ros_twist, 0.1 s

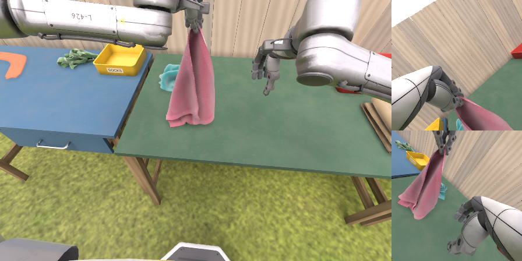R 581 -137 303, 0 0 -100, 98 20 0, 56, tips 13 15 134, 25 87 135, 7 87 135, -11 87 132. L 699 62 401, 42 -9 -90, -88 19 -43, 0, tips 17 -41 135, 25 -54 136, 9 -55 137, -11 -51 132. Base. Head 6 52. Camera 132 7 629, 62 6 -79, 10 -100 0

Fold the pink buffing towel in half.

right_twist: {linear: {x: 0.000, y: 0.000, z: 0.000}, angular: {x: 0.00, y: 0.00, z: 0.00}}
right_gripper: {position: 0.056}
right_thumb: {thumb_x: 0.000, thumb_y: 0.000, thumb_z: 0.000}
right_index: {index_x: 0.000, index_y: 0.000, index_z: 0.000}
right_middle: {middle_x: 0.000, middle_y: 0.000, middle_z: 0.000}
right_ring: {ring_x: 0.000, ring_y: 0.000, ring_z: 0.000}
left_twist: {linear: {x: -0.001, y: -0.024, z: 0.028}, angular: {x: 0.00, y: 0.00, z: 0.00}}
left_gripper: {position: 0.000}
left_thumb: {thumb_x: 0.000, thumb_y: 0.000, thumb_z: 0.000}
left_index: {index_x: 0.000, index_y: 0.000, index_z: 0.000}
left_middle: {middle_x: 0.000, middle_y: 0.000, middle_z: 0.000}
left_ring: {ring_x: 0.000, ring_y: 0.000, ring_z: 0.000}
cmd_vel: {linear: {x: 0.000, y: 0.000}, angular: {z: 0.00}}
head: {pan: 0.00, tilt: 0.00}
